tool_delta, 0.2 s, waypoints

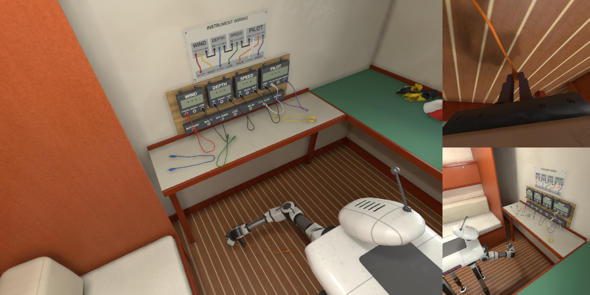R -123 1622 744, -38 91 18, -44 0 -90, 12. Base. Camera 1705, -7 68 73, 99 11 0

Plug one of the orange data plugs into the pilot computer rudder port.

R487508446502497505489 B500500500
